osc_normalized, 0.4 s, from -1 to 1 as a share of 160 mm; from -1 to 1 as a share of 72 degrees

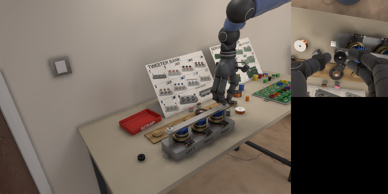R 660 -150 1004, -1 0 -100, 10 99 0, 36, tips 0 -30 177, 15 28 179, -15 29 178. Base. Camera 296 594 1382, 71 -58 -40, -66 -74 -11

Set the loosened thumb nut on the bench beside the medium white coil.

[-0.008, 0.003, -0.001, -0.006, -0.003, -0.562, 0.53, 0.000, 0.000, 0.000, 0.000, 0.000, 0.000, 0.000, 0.000, 0.000, 0.000, 0.000, 0.000]
